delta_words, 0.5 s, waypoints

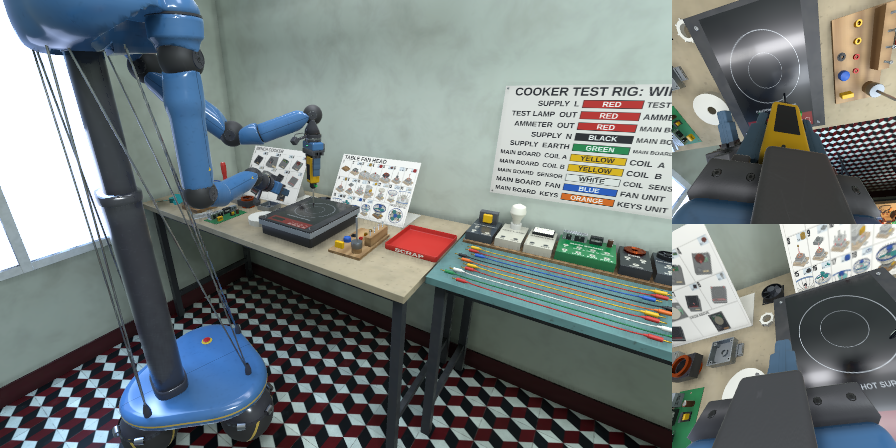R -231 452 1471, 44 51 73, 81 13 -58, 0. L -101 343 1394, -4 100 -2, 50 1 -86, 46. Base. Camera 612, -1 38 92, 100 2 0

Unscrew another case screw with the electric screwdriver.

R left 1 near 1 tipaway 0 L left 9 down 1 away 193 tipaway 1 ccw 20 tipright 1 close 13 B500500500
